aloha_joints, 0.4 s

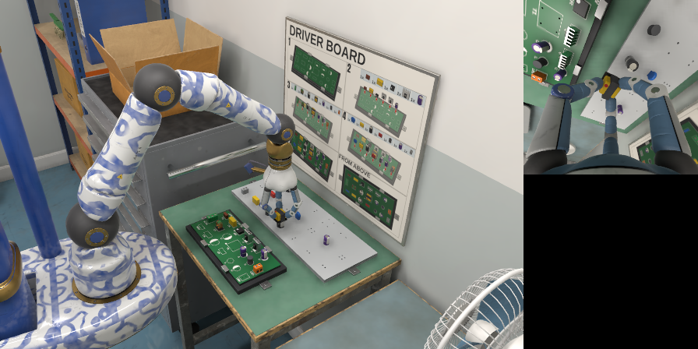R joints -2 26 2 100 -1 53 -6, 528 30 90, 2 0 -100, 98 19 2, 27, tips 0 -21 147, 19 11 147, -19 12 147. Torso joints 469. Base. Camera 92 -901 879, 32 77 -55, 92 -38 -1
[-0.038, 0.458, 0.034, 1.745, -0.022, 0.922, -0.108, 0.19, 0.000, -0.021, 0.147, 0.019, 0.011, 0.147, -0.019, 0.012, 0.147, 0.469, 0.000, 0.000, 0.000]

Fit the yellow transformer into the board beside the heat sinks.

[-0.049, 0.221, 0.042, 2.155, -0.016, 0.762, -0.087, 0.09, 0.000, -0.016, 0.145, 0.014, 0.007, 0.145, -0.016, 0.009, 0.145, 0.469, 0.000, 0.000, 0.000]
